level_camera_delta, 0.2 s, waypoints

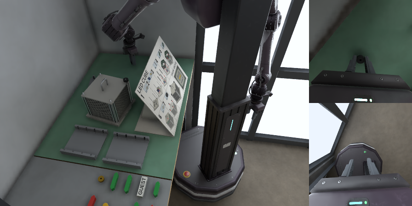R 492 1132 949, 0 100 0, 38 0 -93, 40. L -204 875 1206, 0 100 0, 48 0 -88, 24. Base. Camera 1724, -6 72 69, 100 8 0

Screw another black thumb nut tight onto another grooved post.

R500500500500500500500 L492477484500484500476 B500500500
